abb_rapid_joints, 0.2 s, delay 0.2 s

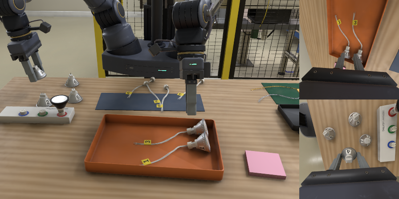R joints 3 41 -8 65 -7 76 77, 565 -292 73, -6 15 -99, 99 11 -4, 48. L joints -2 54 10 50 -41 59 -63, 724 207 91, 40 10 -91, -90 -12 -41, 27. Torso joints 409. Camera 1336 219 450, -86 -16 -48, -18 98 0
T_ROB_R: MoveAbsJ [3.4,41.0,-8.1,65.3,-6.6,75.6,76.6], vmax, fine, tool0;
T_ROB_R: g_MoveTo 48.4;
T_ROB_L: MoveAbsJ [-1.8,54.2,10.3,50.3,-41.4,59.1,-63.2], vmax, fine, tool0;
T_ROB_L: g_MoveTo 27.2;
Set_torso [408.8];

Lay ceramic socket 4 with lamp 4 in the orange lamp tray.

T_ROB_R: MoveAbsJ [4.3,37.0,-1.6,72.6,3.4,80.8,73.0], vmax, fine, tool0;
T_ROB_R: g_MoveTo 38.5;
T_ROB_L: MoveAbsJ [-1.9,39.1,7.6,73.7,-36.3,57.6,-44.2], vmax, fine, tool0;
Set_torso [407.8];
